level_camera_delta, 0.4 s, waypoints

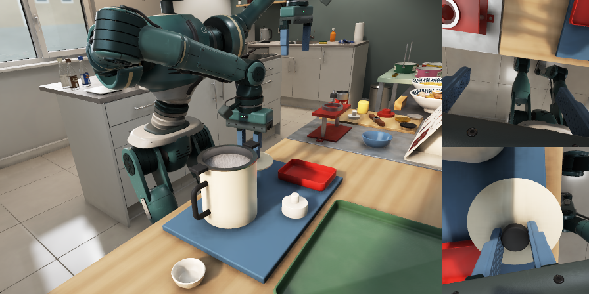R 57 327 716, -1 100 0, -84 -1 54, 31. L 226 97 969, 0 100 0, -70 0 -72, 110. Base. Camera 424, -2 39 92, 100 6 0

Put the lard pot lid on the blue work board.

R500549501500500500490 L500500500 B500500500
